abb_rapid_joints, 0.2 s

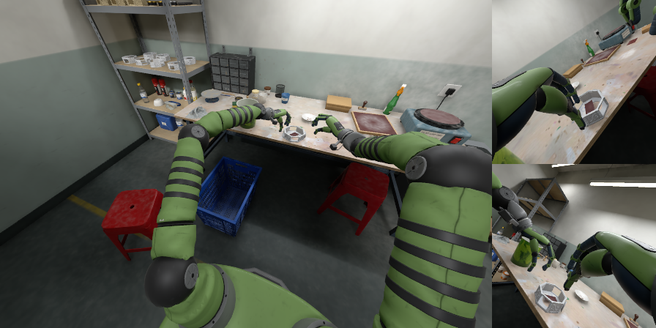R joints -24 46 -27 85 -55 -49 40, 846 -19 201, 58 52 -63, 47 42 78, 25, tips 15 21 147, 23 61 144, 6 61 144. L joints 18 58 40 59 -29 18 -28, 924 157 124, 39 -22 -89, -77 46 -45, 37, tips 15 -15 147, 23 -67 144, 6 -67 144. Torso joints 289. Camera 49 32 665, 65 27 -71, 39 -92 0
T_ROB_R: MoveAbsJ [-23.8,46.5,-27.2,85.1,-54.6,-49.0,40.2], vmax, fine, tool0;
T_ROB_R: g_MoveTo 25.3;
T_ROB_R: Set_thumb [15.0,20.8,146.6];
T_ROB_R: Set_index [23.3,60.9,143.9];
T_ROB_R: Set_middle [6.0,61.3,143.8];
T_ROB_L: MoveAbsJ [17.9,58.3,39.9,59.4,-29.2,17.9,-28.2], vmax, fine, tool0;
T_ROB_L: g_MoveTo 36.6;
T_ROB_L: Set_thumb [15.1,-15.1,146.6];
T_ROB_L: Set_index [23.4,-66.8,144.1];
T_ROB_L: Set_middle [5.8,-66.6,144.0];
Set_torso [289.1];

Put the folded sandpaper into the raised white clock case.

T_ROB_R: MoveAbsJ [-23.8,46.5,-27.2,85.0,-54.5,-49.0,40.2], vmax, fine, tool0;
T_ROB_R: g_MoveTo 25.2;
T_ROB_R: Set_thumb [15.1,20.7,146.5];
T_ROB_R: Set_middle [5.8,61.7,143.0];
T_ROB_L: MoveAbsJ [19.0,56.3,40.2,62.0,-28.8,17.8,-27.8], vmax, fine, tool0;
T_ROB_L: g_MoveTo 37.0;
T_ROB_L: Set_thumb [15.6,-14.2,146.3];
T_ROB_L: Set_index [23.5,-66.6,144.2];
T_ROB_L: Set_middle [5.7,-66.7,144.0];
